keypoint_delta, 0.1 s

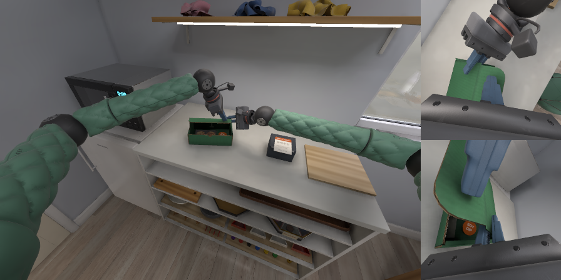R 87 428 711, -71 42 56, -2 -81 58, 7. L 66 377 640, 44 88 17, -5 21 -98, 0. Base. Head 0 38. Camera 560, 0 62 78, 100 0 0

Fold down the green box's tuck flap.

R500498501499494504500504496 L500526491500501498500501498 B500500500 E500501
